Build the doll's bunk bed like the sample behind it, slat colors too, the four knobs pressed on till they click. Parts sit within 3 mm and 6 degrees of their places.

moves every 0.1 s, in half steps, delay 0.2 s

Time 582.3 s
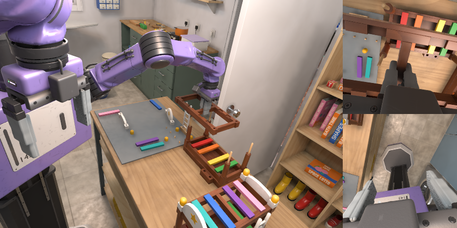C532 R459566331500600500449500414094e391536289 L555635469500600500551500414013e496551416

L548530456
L523524481
L508512493
hold
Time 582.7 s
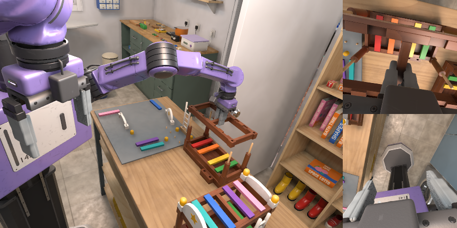C532 R459566331500600500450500414094e391536289 L569639456500600500551500414013e500558415

hold
hold
L499510502500498500500
L499522502
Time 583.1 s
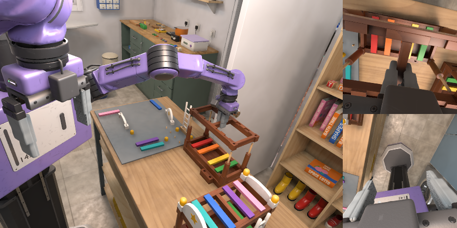C532 R459566331500600500450500414094e391536289 L570641455500600500551500414013e501559415

L499528502
L499524502
L500524500
L498530499
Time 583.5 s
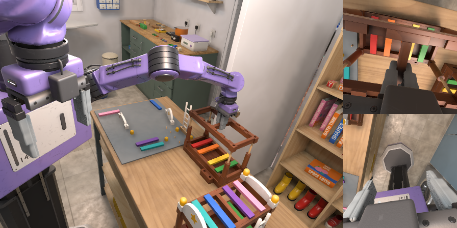C532 R459566331500600500450500414094e391536289 L570644455500600500551500414013e502561415

L498540499
L500548500
L500552500e512530495
L500550500
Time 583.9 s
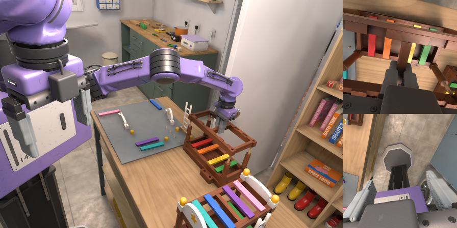C532 R459566331500600500450500414094e391536289 L570649455500600500551500414013e503563416

L500536500
L500522500
hold
L497502501
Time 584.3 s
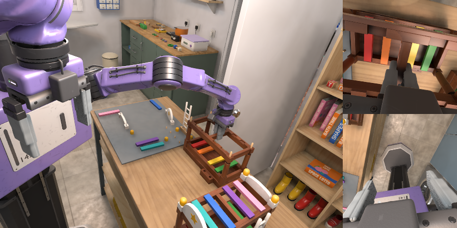C532 R459566331500600500449500414094e391536289 L570658455500600500551500414013e505568415

hold
hold
hold
L500500500500500500515
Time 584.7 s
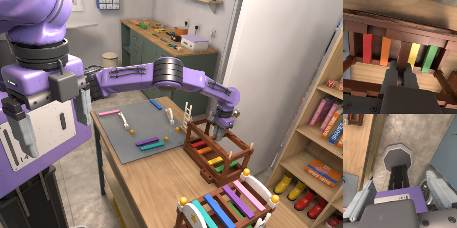C532 R459566331500600500450500414094e391536289 L570659455500600500551500414013e506569416

hold
hold
hold
L500496500
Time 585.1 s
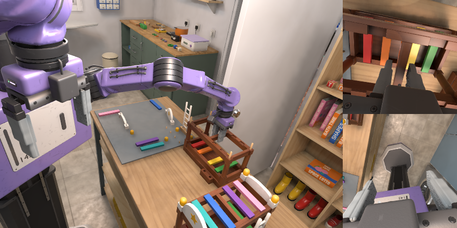C532 R459566331500600500450500414094e391536289 L570659455500600500551500414028e506569416

L500488500
L498474499
L498458499
L492442498
L479432497
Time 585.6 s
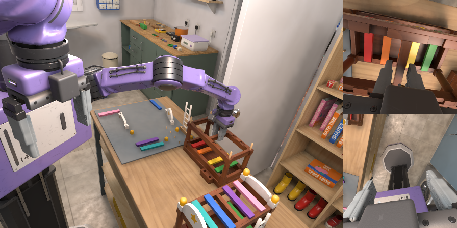C532 R459566331500600500450500414094e391536289 L570657455500600500551500414028e505568416

L451440492500502500500e461452468
L418462490e450452450
L392492486500504500505
L380516488
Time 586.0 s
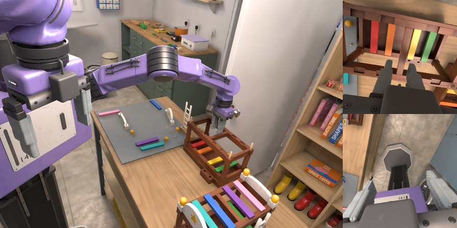C532 R459566331500600500450500414094e391536289 L565646455500600500551500414028e501560413

L378534494
L382546501501502503500e463484465
L385554507501504503500e474494473
L387558515e484498484
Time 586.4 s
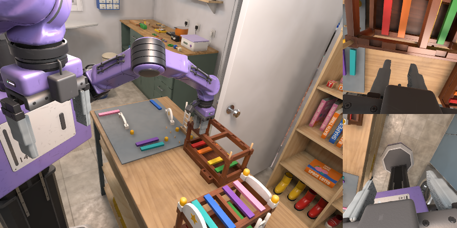C532 R459566330500600500449500414094e391536289 L545649453501600500550500413033e491553404

L390560522e496496500
L392560530500502500500e510500515
L396562539500504500500e523502527
L400564544e534508541
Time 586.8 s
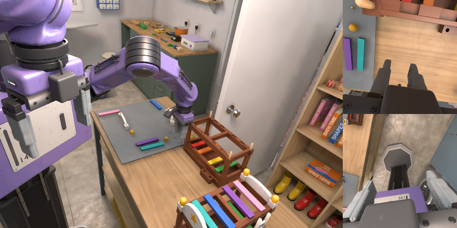C532 R459566331500600500450500414094e391536289 L525659456500600500548500412033e488552401

L405568549e547516555
L408570551499502502500e554526566
L412574553e562540576
L420578551500504500500e563554578
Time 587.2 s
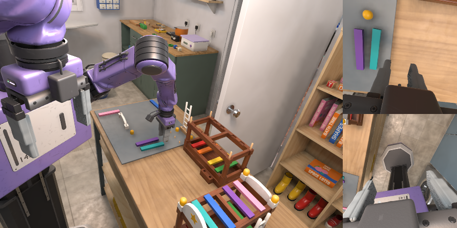C532 R459566331500600500450500414094e391536289 L507671464501600500547500411033e493553408

L436574542
L458562529
L479542516502502501500
L493522505
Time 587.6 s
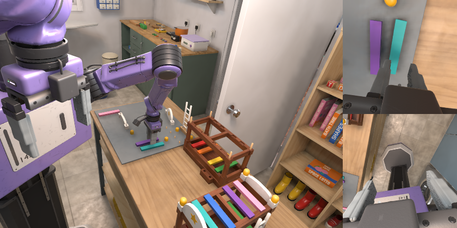C532 R459566331500600500450500414094e391536289 L494684472500600499545499411033e504561422

hold
hold
hold
hold
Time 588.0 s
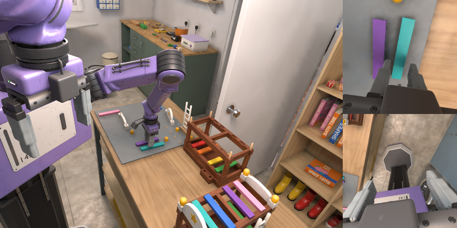C532 R459566331500600500450500414094e391536289 L492688474500600500544500410033e507566425

L500514500
L500528500
L500542500
L500540500
L500528500
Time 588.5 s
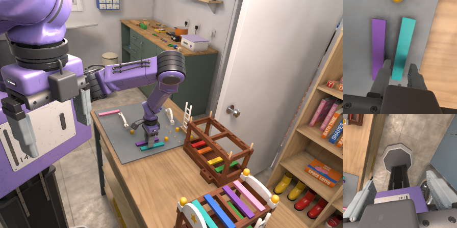C532 R459566331500600500450500414094e391536289 L492690474500600500545500410033e508568426

hold
L500502500
L498500499501500498479
hold
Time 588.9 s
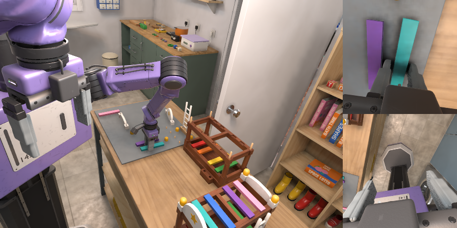C532 R459566331500600500450500414094e391536289 L492696474500600500544500410033e510573428

hold
hold
hold
hold
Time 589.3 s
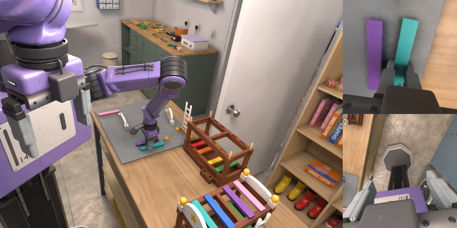C532 R459566331500600500450500414094e391536289 L492696474500600500544500410021e510573428

L500492500
L500482500
L502456501
L503432502e475444476
L507402504500498500500e458424464
L513384505e446416453
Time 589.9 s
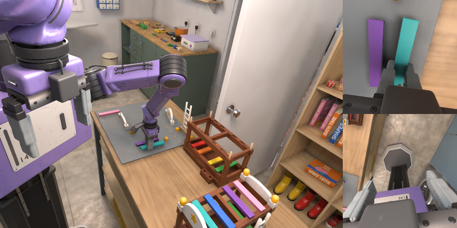C532 R459566331500600500450500414094e391536289 L492693474500600500544500410021e509570427

L523372511e437418445
L535372516499496502500e438432443
L549376524e446452450
L563384527499496502500e457466463
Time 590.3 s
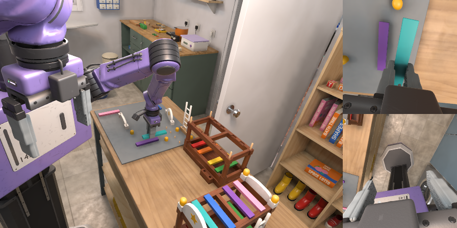C532 R459566331500600500449500414094e391536289 L494674475501600500545500411021e501555420

L576396533e473480479
L592408533500498500500e487490495
L606424529500498500500e501498505
L620438521500496500500e511504513
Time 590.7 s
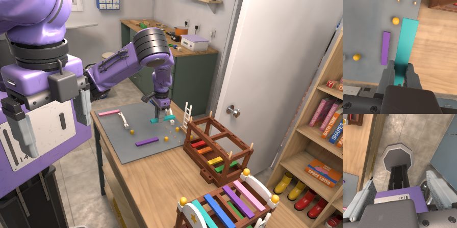C532 R459566331500600500450500414094e391536289 L504653479500600500547500412021e492548412

L626454506e518512517
L631468490500496500500e521516515
L629482473e523522511
L626496462501498498500e525528508
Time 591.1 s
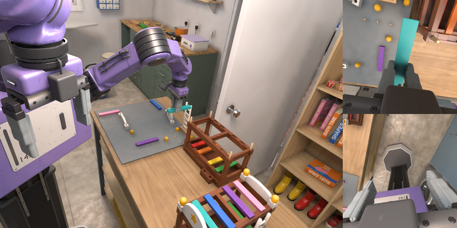C532 R459566331500600500450500414094e391536289 L524641483500600500549500413021e493549414

L615524453501498498500e531540506
L598550455e534548506
L566564466499498497500e531546506
L535560483499498497500
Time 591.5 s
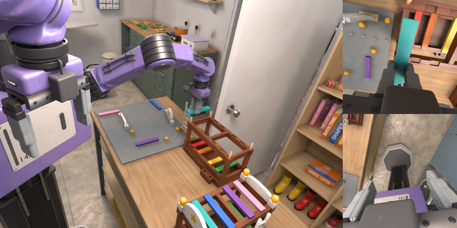C532 R459566331500600500450500414094e391536289 L547639477499600500550501413021e498554416

L512538495
L501518498
hold
L498500499
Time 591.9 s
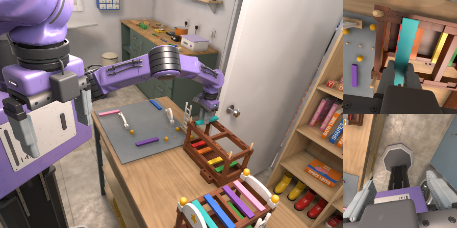C532 R459566331500600500450500414094e391536289 L556650473500600500551500414021e502561417

hold
hold
L500508500
L500514500
